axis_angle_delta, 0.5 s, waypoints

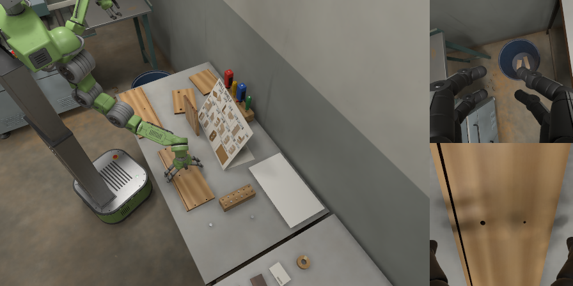R 214 -612 34, 0 0 -100, 94 -35 0, 126, tips 18 -96 131, 18 96 132, -18 96 133, -18 -97 132. L 598 289 413, 49 9 -87, -45 -83 -34, 40, tips 18 28 147, 18 -28 147, -18 -27 147, -18 28 147. Base. Camera -251 -1239 1389, 43 38 -82, 66 -75 0

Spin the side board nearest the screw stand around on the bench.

right position: 0.2 0.1 -3.0; rotation: -0.67 -0.61 0.42 0.1; thumb: 0.0 0.0 0.0; index: 0.0 0.0 0.0; ring: 0.0 0.0 0.0
left position: 0.0 -0.1 0.0; gripper: 4.0; thumb: 0.0 0.1 0.0; index: 0.0 0.0 0.0; middle: 0.0 0.0 0.0; ring: 0.0 0.1 0.0
